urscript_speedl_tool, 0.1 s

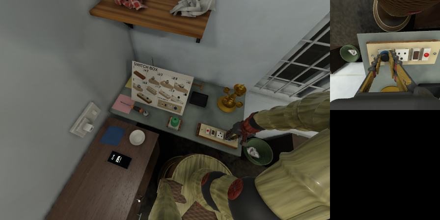R 414 780 207, 2 100 1, -94 1 33, 24. Base. Camera 858, 0 89 45, 100 0 0

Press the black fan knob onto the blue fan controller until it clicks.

speedl(in_tool([-0.008, -0.003, -0.037, 0.00, 0.00, 0.00]), a=5)
rq_move(255)
set_base([0.000, 0.000, 0.00])
